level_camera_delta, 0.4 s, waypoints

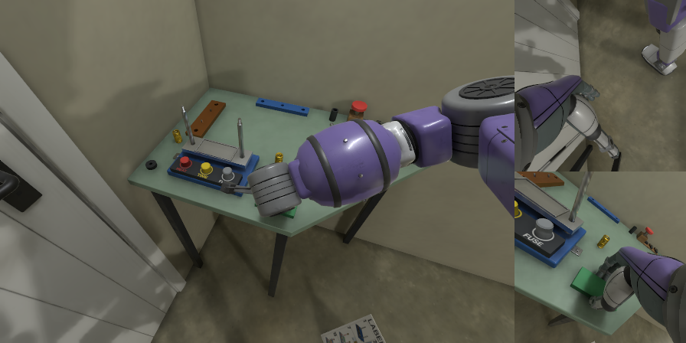R 47 489 314, -1 100 0, 35 0 94, 39, tips 16 21 124, 23 75 125, 7 75 125, -10 40 62. L -286 903 -283, 0 76 -64, 28 -62 -74, 96, tips 15 12 123, 21 -106 124, 4 -106 125, -13 -107 122. Base. Head -16 50. Camera 1307, 0 77 64, 100 0 0

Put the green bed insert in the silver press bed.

R501491500500499499485t502523493i499487498m500487497r500501496 L500500500500500500500 B501500500
